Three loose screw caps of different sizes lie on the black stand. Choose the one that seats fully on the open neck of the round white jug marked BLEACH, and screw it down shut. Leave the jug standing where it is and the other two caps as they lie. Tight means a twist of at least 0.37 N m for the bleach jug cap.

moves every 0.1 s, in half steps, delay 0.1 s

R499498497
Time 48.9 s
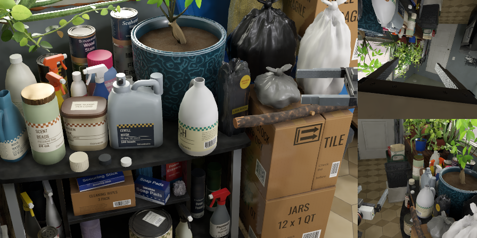C534 R585667541401508511489500401128

R492502502499496497500
R480506507496490491500
R463514518497482480500
R444524526499476468500
R433532534503474458500
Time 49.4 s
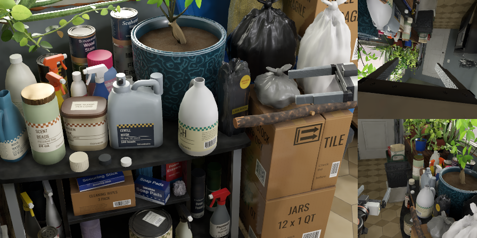C534 R580670544402518502498500400128

R431536538513476452500
R432536540521478450500
R433536543529480447500
R431536547538482448500
R432534549548484451500
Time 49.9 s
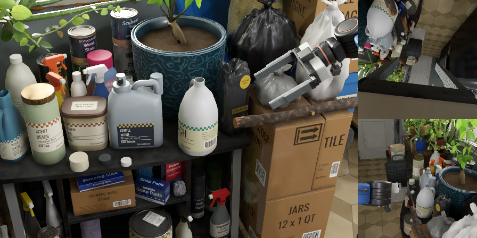C534 R563680555420559490521512403128

R431534555555484455500
R428532561562484459500
R419532568566484463500
R410528572572482469500
R403528577572478473500
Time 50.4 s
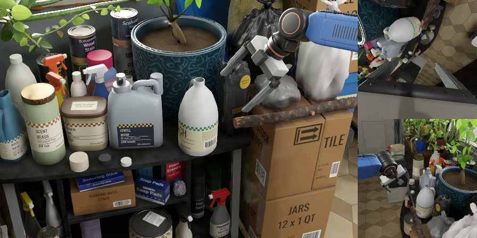C534 R541690573449583523548550428128

R400526575569478479500
R406524567556480485500
R417518555542482491500
R438512541526486494500
R460508526515492497500
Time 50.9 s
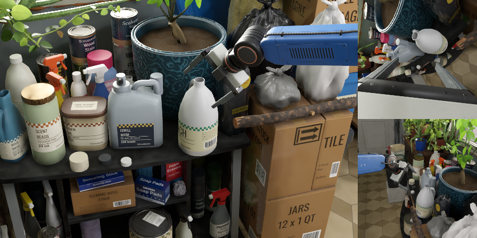C534 R518696589453573549566566464128

R481502514
R494498506504500500500
R500496500502500501500
hold
hold
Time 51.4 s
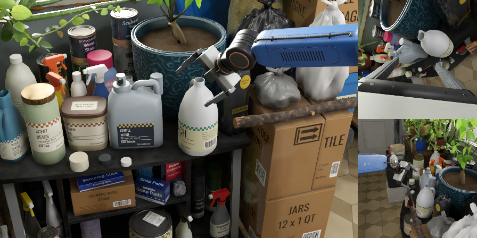C534 R515697591452572551566567467128

hold
hold
hold
R503494499
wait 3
R489506496499498497500
R473518494498496495500
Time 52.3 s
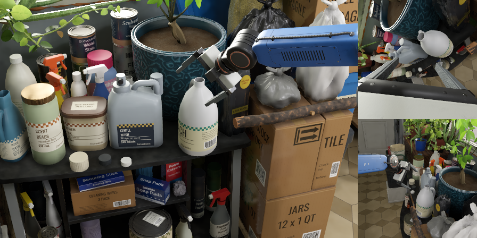C534 R516697591453572551566567467128

R447538493496494486500
R425554491493490480496
R408570488489482474500
R404574488486478467480
R400578486484474464500
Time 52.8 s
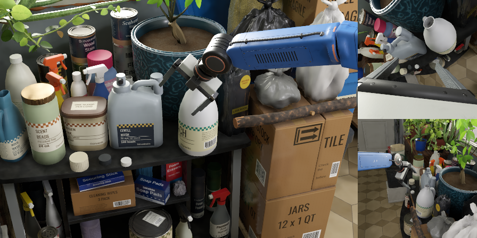C534 R501708589460580544578555470128

R401578484481472464460
R401576484478470465479
R403574485477470467482
R406574489478472470500
R408570493478472474495
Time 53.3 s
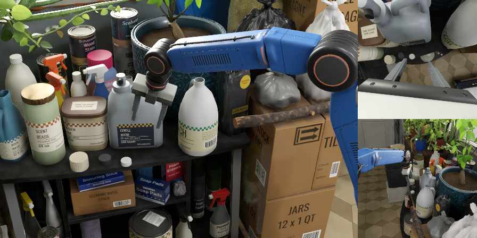C534 R472731586484597518597519487070

R409570500479474477500
R411568508480478482500
R419564515486486488500
R428556522494492494500
R441542520498496499500
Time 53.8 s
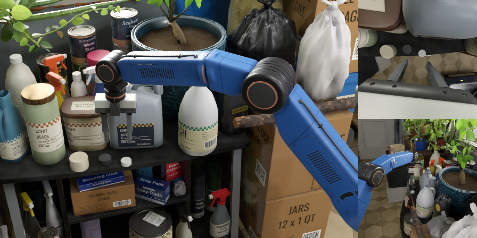C534 R451748587500600501600500503065

R457528515
R475514509
R485508506
hold
hold
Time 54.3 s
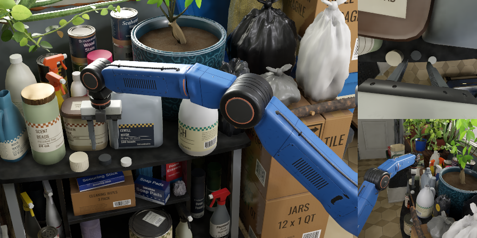C534 R440757590500600500600500505065

hold
hold
hold
R502494501
hold
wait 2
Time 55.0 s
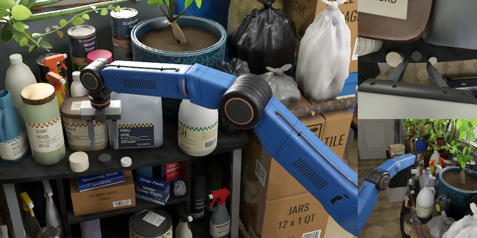C534 R440756590500600500600500505065

R499504502
R497516505
R496532511
R496542511
R498548508
R498544504
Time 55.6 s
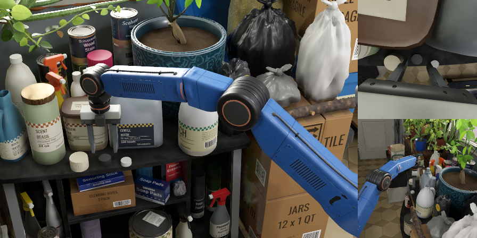C534 R439763592500600500600500505065

R501536503
R502526501
R501514498
R501506498
hold
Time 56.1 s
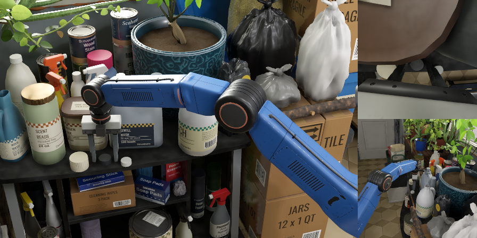C534 R439773593500600500600500505065

hold
R501494498500500500460
R501496498500500500460
R501496498500500500460
hold
R503494499499500502460
